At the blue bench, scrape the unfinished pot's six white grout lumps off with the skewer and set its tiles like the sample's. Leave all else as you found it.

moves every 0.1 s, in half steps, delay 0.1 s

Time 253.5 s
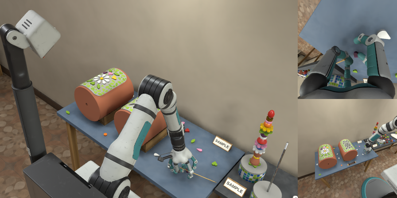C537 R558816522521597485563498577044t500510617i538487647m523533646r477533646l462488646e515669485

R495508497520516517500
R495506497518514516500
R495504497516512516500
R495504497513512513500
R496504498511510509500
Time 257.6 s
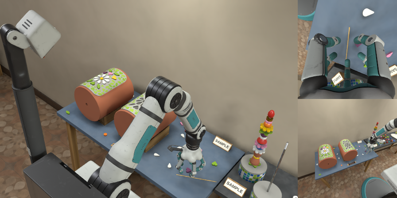C537 R563806521500600500587500550065t500459646i538487647m523533646r477533646l462488646e521663474

hold
Rt500498501i504499501m502502501r498502501l496499501
Rt500486504i516495503m509512504r491512504l484495503
Rt500468504i545485500m517524504r483524504l454485500
Rt500460500i558481491m525535500r475535500l441481491
Rt500464496i553483484m520528497l446483484
Rt500479496i535489481m514519496r486519496l464488482
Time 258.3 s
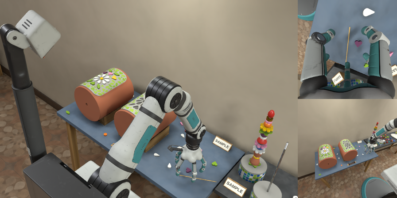C537 R563807521500600500587500550118t500431651i576475649m539553651r462553651l425475649e522663474

Rr493509497l483494489
R502498499t500497499i510497492l491497492
Rl496499496
R500498497500502500500t500508500m499498500r502497500
R500500497500506500500t500512500m496495500r504494500
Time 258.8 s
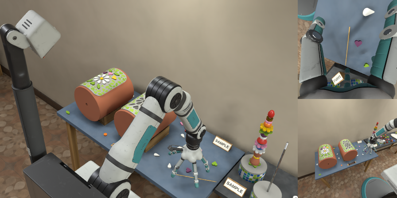C537 R563807521500600500587500550158t500410647i612463629m552572647r447573647l390464632e522663474

R502500499501514502500t500512500m495492500r506492500
R506502498501528502500t500509499m494492499r506492499
R507506496500546500500t500506499m494492499r506492499
R510508497499560498500t500505500m494492500r506491500
R513508497500568500500t500505500m494492500r506491500
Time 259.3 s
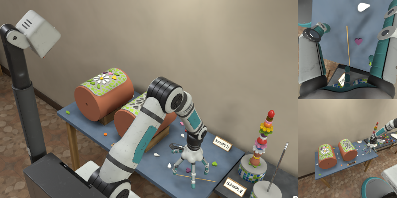C537 R564807521499600500595501530136t500425646i613463629m545562647r455562647l391465633e523664475

R513510497500572500500t500505500m494491500r507491500
R512510495500574500500t500506500m494491500r507490500
R512510495500574500500t500507500m494491500r507490500
R513508497500574500500t500508500m493491500r507490500
R515508496500574500500t500508500m493491500r507490500
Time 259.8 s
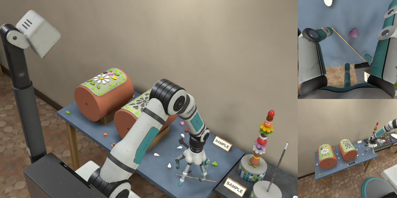C537 R568810521499600500594501465109t500433646i613463629m536550647r465548647l391465633e525667475

R513510494500574500500t500508500m493491500r507490500
R512510495500574500500t500508500m493490499r507490496
R513510497500574500500t500508500m493490495r507490492
R513508497499574498500t500509500m493490491r507491490
R512508495499574498500t500510500m493491489r506492490
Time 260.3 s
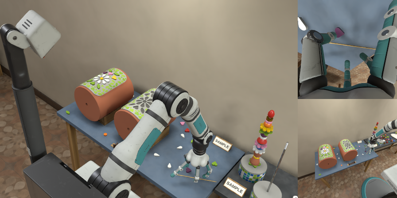C537 R571813520499600500549501413077t500446646i613463629m526536646r475533643l391465633e528670476

R512510495500572500500t500511496m494492490r506492493
R512508495500564500500t500512492m494492494r506492496
R510506497500552500500t500511489m494491497r506492498
R506504498502536499500t500510490m494492499r506492499
R502502499502520499500t500510493m494491499r503496499
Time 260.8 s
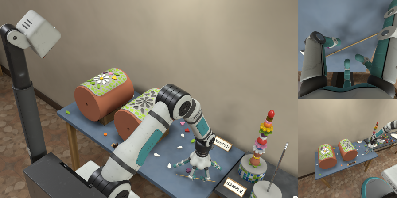C537 R575816519499600500490500400045t500463639i613463629m516523633r485521633l391465633e530672476

R500498497500510500500t500509497m497496500r503496500
Rt500508499m497496500r503497500
Rt500506500
Rt500505500
Rt500506500
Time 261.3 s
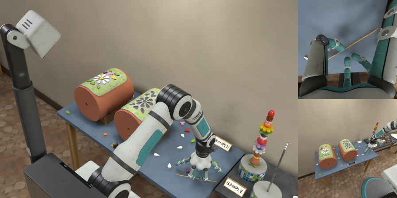C537 R575816519499600500480500402025t500476633i613463629m511515633r490515633l391465633e531673476

Rt500505500
Rt500502499m499498499r501498499
Rt500504496i498501502m497495496r503495497l499499499
Rt500501500i500500499m500500499r499500500l496499496
Ri500500499m501501501r499501501l496499496
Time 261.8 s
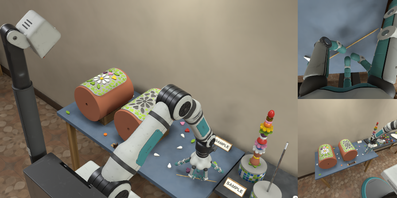C537 R575816519499600500480500402017t500482632i613463629m509513632r491513632l391465633e531673476

Ri501500499
hold
Ri501500500
R499502498
R500508500
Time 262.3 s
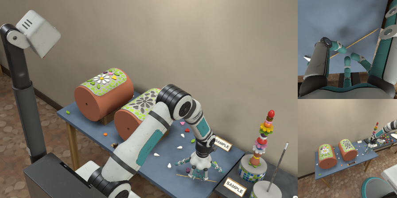C537 R575816519499600500480500402018t500483633i613463629m510513633r490513633l391465633e531673476

R500516500
R500520500500498497500
R500520500
R499520498
R500518497
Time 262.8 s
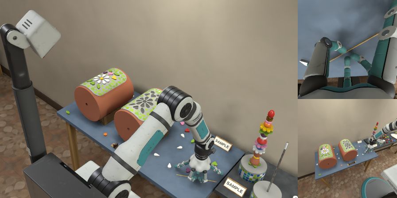C537 R575821520500600500481500402018t500483633i613464629m510513633r490514633l391465633e532675478

R502512499
hold
R499500498
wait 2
R500500497
hold
Rl498499498
Rl497499497
hold
R499500498m500501500l496499496
Rt500501500l496498496
Rl495498495
Rl494498494
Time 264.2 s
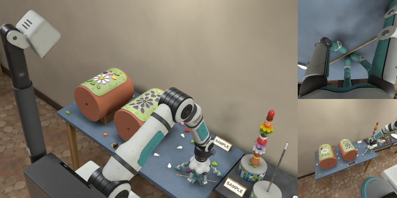C537 R575824520500600500481500402018t500483633i613464629m510514632r490514632l391465632e533678479

Rl496499496
hold
Rt500503500m498498500r502497500l499500499
Rt500505500m497496500r503496500
hold
Rt500505500m497496500r503496500
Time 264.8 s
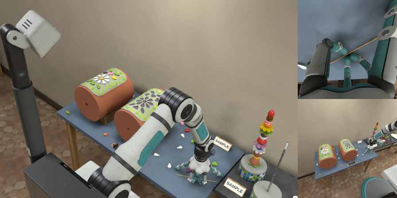C537 R575824520500600500481500402011t500487632i613464629m508512632r492511632l389464631e533678479

Rt500505500m497496500r503496500
Rt500505500m497496500r503496500
Rt500505500m497496500r503496500
Rt500499500m497498500r502499500
Rt500501499i499500501m498498498r502499498
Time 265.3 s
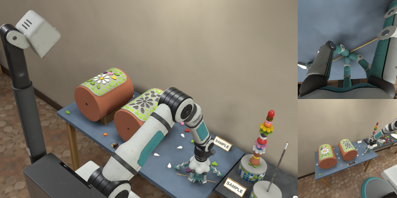C537 R575824520500600500481500402002t500493633i613464629m507508634r494507634l389464631e533677479

Rt500503496i496501503m497497496r503497496l501500501
Ri493502506l505501504
Rl507502506
Rt500504498i494502505l507502506
Ri494502505
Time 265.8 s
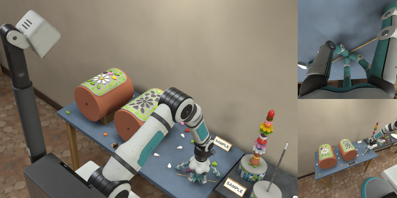C537 R575824520500600500481500402002t500493632i607465634m507508633r494507633l392465634e533678479

R500500497i494502505l507502506
R500500497
Rt500503498i494502505l507502505
hold
hold
hold
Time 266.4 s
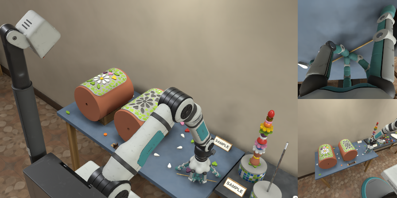C537 R575823520500600501481501402002t500493632i604466637m507508633r494507633l396466637e533677479

R499502496t500502498i498500501l501500501
hold
Ri499500500
hold
Ri501500499l501500501
R499496498500500500500
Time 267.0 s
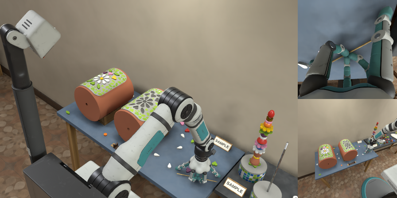C537 R575823520501600501481501402002t500493632i602467638m507508633r494507633l396466637e533677479

R499494498498500501500
R499490498
R499484498
R499480498
R500482497
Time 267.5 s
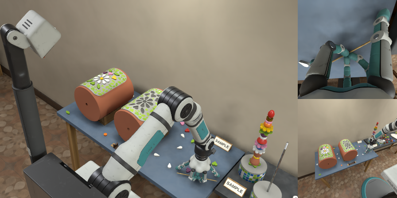C537 R575821520500600500481500402002t500493632i599468640m507508633r494507633l398466638e532676478

R500488497t500503498i502499498r504496496l501501501
hold
R500496500i502500499l502501501
hold
hold
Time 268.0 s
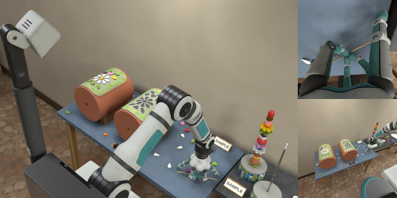C537 R575819520500600500481500402002t500493632i597468642m507508633r494507633l399467639e531674477

Ri501499499l504501502
Rl505502503
Rl506502503
Ri499500500l505502503
R499498498i498501501l505501502
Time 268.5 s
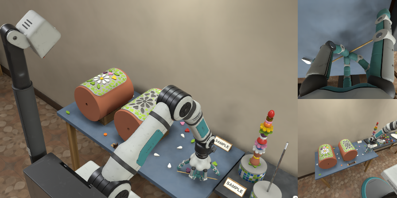C537 R575819520500600500481500402002t500493632i599468640m507508633r494507633l406470643e531674477

R494496499500496500500i497501502l504501502
R483492498497488500500i496502502
R469486500494476499500
R449482501493460501500
R430480504492444499500i497501501l501500500
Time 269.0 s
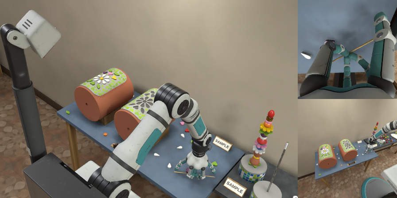C537 R570817520501600497494497400002t500493632i594470643m507508633r494507633l410471645e529672478

R419480503489432499500i496501502
R413482502489426499500
R412484503489426499500
R413484505489424499500
R413486502489424499500
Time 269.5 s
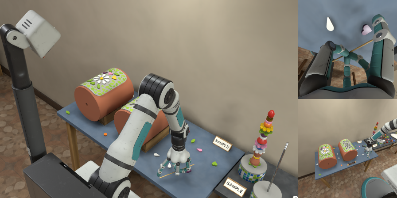C537 R548812521507599489555487418002t500493632i590471645m507508633r494507633l411471645e516665481

R415488501490424501500
R414488504492424499500
R414488507493424498500
R414488512494426499500
R413488518494428499500
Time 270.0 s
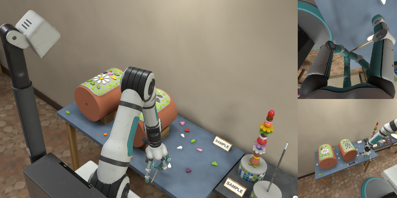C537 R525809523517598489595481476002t500493632i590471645m507508633r494507633l411471645e500659483

R415488527499430498500
R416490537504434499500
R419492550506438498500
R422498560506442498500
R424506569507446499500
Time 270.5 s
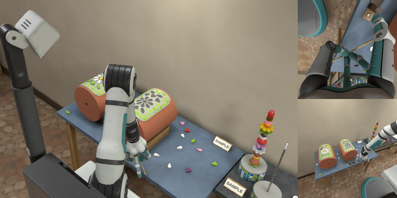C537 R503807533523597503591478536002t500493632i590471645m507508633r494507633l411471645e485656483

R428510573509450498500
R434514576509454495500
R442518577509460495500
R453518571507470496500
R465514558506480498500
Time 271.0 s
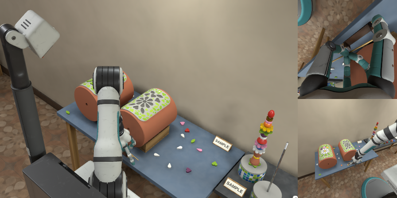C537 R486811552522596518569472567002t500493632i590471645m507508633r494507633l411471645e475662490

R478508539507488499500
R490502519506494501500
R497500505
R498498501
hold
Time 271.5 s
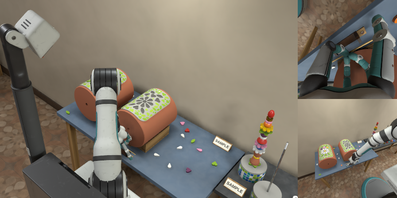C537 R480813562521595524561469573002t500493632i590471645m507508633r494507633l411471645e472667494

hold
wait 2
R502502499498498501500
R502506499497496503500
R502510499495498504500
R503512497495498504500
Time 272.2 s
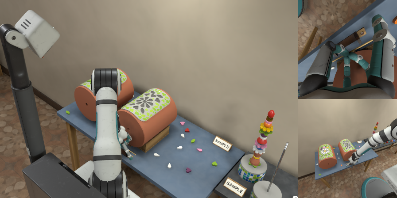C537 R480814563520595523560470574002t500493632i590471645m507508633r494507633l411471645e473668494

R503512497495498504500
R502512499
R500510497
R500508497
R500504497
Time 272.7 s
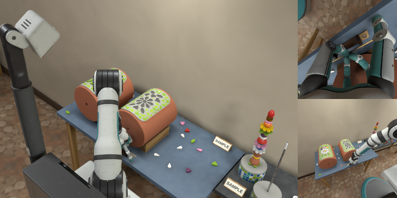C537 R481818563517597520560474575002t500493632i590471645m507508633r494507633l411471645e474670497

R500502497
hold
Rt500502499i499500500r505496495
hold
Rt500502500i501500500r504496496l499500500
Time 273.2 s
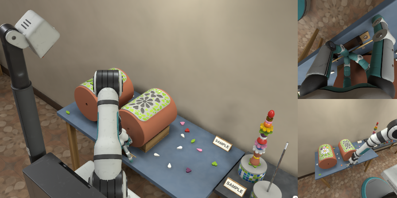C537 R481819562517597520560474575002t500493632i590471645m507508633r494507633l411471645e474671497

Rt500501500i502499499m498498498r503497497l498500499
Ri501500500m499499499r501499499l499500500
Rt500499500i499500500m501500500r500500499l501500500
Rm501501500r499501500
Rt500498500
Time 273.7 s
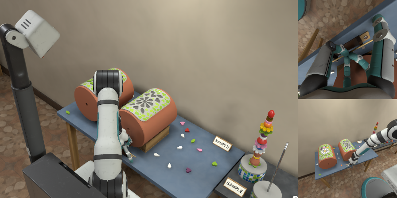C537 R481819562517597520560474575003t500493632i590471645m507508633r493508633l410471644e474671497

Rt500498500m500502500r499501500
Rt500496500m502503500r498503500
Rt500493500i508498496m503505500r497505500l492498496
Ri513496492m502504499l485495492
Rt500495500i513496492l486496492
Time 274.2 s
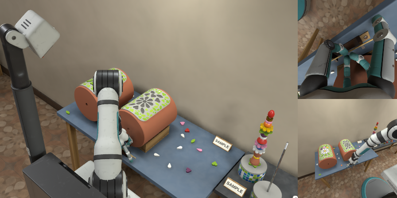C537 R481819562517597520560474575010t500488632i590470644m509511633r491510633l410471644e474671497

Ri513496491r500502500l485495490
Ri509497493l489497491
Ri508497494l492497493
Ri506498496l496499496
Rl498499498
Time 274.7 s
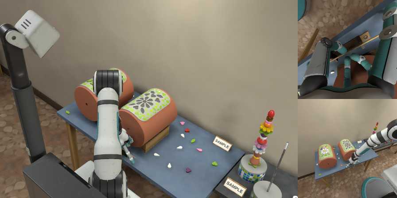C537 R481819562517597520560474575018t500483632i608465633m510514632r490514633l391465632e474671497

Ri502499498
hold
Ri502499498l496499496
Ri503499497
hold
R499496498l498499498
R499492498
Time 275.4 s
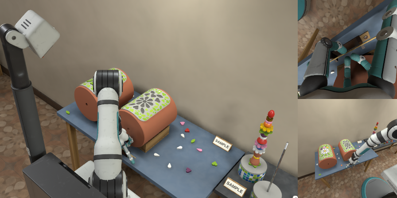C537 R481819562517596520560474575018t500483632i611464630m510514632r490514633l391465632e474671497

R498480494
R494468490498500501500l496499496
R481462474497500503500
R469460460495502507500
R463464450494504508500l497499498
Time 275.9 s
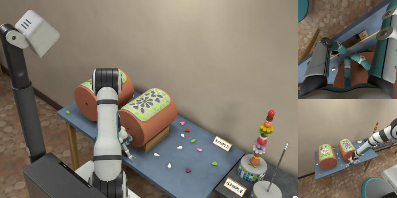C537 R479813560516597519560475576018t500483632i611464631m510514632r490514633l391464632e473666493

R465472449492504506500
R475484464494504505500l496499496
R487492482l498499498
R495496491
R499496496498500501500
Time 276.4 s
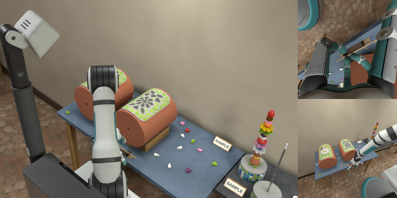C537 R471807550512598514564482575018t500483632i611464631m510514632r490514633l388464629e471660487

hold
hold
Rt500500501m500500501
Rt500491507i499501501m505507507r495507506l504501503
Rt500473515i490504508m518525517r482525516l512504510
Rt500447516i480507513m530541516r470541516l521507514
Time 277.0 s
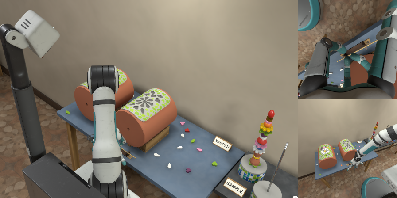C537 R471807550511599513564483575020t500482634i611464631m511515634r490515634l388463630e471660486

Rt500442509i478507513m537551508r463551508l523508514
Rt500453500i485505507m528539499r472538499
Rt500474496r483523496
hold
hold
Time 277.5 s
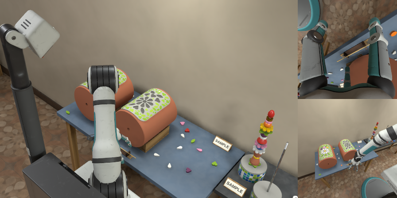C537 R471807550511599513564483575156t500414648i584473648m551570648r450569648l413472646e471660487

Rt500498499
Rt500499500
Rt500504500i499500500m500499500r501498500l502501501
R500498497500496500500t500509500i495501500m497496500r503496500l506502500
R500498497499490498500t500511500i492502500m495494500r505493500l509503500
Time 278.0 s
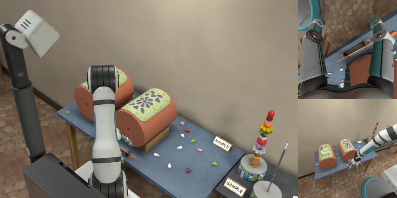C537 R471807550511599513564483575158t500410647i585473647m552572647r447573647l414472646e471660487

R503500497499476496500t500510500i490503500m494492500r506492500l510503500
R504500499496460493500t500508500i490503500m494492500r506492500l510503500
R506500498494444490500t500506500i490503500m494492500r506492500l510503500
R507500499493430488500t500504499i490503499m495492499r506492499l511503499
R507500499491422486500t500504500i490504500m495492500r506492500l511503500
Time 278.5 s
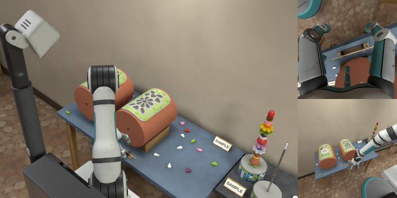C537 R472808550512598514539483590134t500426647i571477647m544561647r456561647l428477647e471660487

R509500498491420486500t500506500i490504500m494492500r506492500l511503500
R509500498493420485500t500507500i489504500m494492500r506491500l511504500
R509500498493420485500t500508500i489503500m494492500r506491500l511504500
R507500499490420485500t500508500i489503500m494491500r506491500l511504500
R509500498490422485500t500508500i489503500m493491500r507491500l511504500
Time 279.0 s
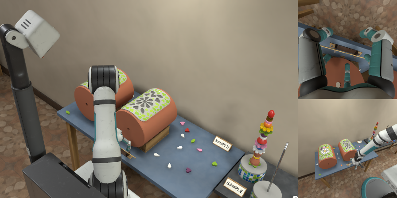C537 R474808550514598516465490593109t500434647i556482647m536549647r464549647l444482646e472660487

R509500498490422485500t500508500i489504500m493491500r507491500l511504500
R509498498489420483500t500508500i489504500m493491500r507490500l511504500
R507500499489420483500t500509500i495502500m494491500r506492500l505501500
R506500498489420483500t500510500i495502500m497495500r503495500l505501500
R506500498489420483500t500511500i497501500m497496500r502497500
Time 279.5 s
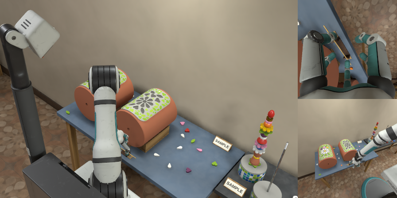C537 R476809550516597517411507545080t500447647i542487647m527537647r474536647l459487647e472660487

R507498499489420483500t500503500i495502499m496495499r503495499l505502499
R507500499489422483500t500513496i479506493m487482493r513483493l520507493
R507500499489422483500t500502500i499500500m500500499r501500500l500501500
R509500498489422483500t500503500i499500500m499499500r501499500l501500500
R509500498489426483500i510497503m506509503r494509503l490496503
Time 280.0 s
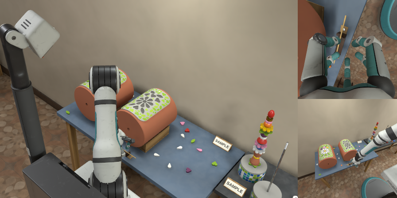C537 R478809551518597519406522473050t500461645i528491643m517524644r483524644l472491643e472660487

R506498498491438486500r496505501
R503498497494452490500
R502498499495470494500
R502498499497484497500
R500498497499494498500
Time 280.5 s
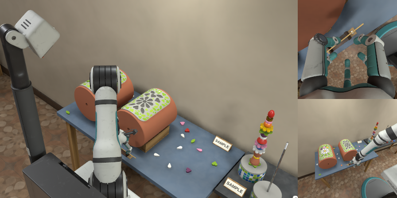C537 R479809551518596521435527429065t500459646i538488646m523532647r477532646l462487646e473660487

R500498497
hold
hold
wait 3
R502506499
R503514500
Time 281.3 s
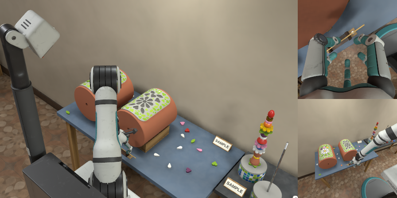C537 R479810551518596520437527427065t500459646i538488646m523533647r476533646l462487646e473661488

R505522503
R507526505
R505528503
R505526503
R504518502
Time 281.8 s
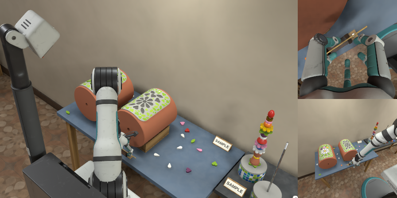C537 R481816552518596520437527427065t500459646i538488646m523533647r476533646l462487646e473665492

R503510500503502500500
R502504499
R500500497500500500500
hold
hold
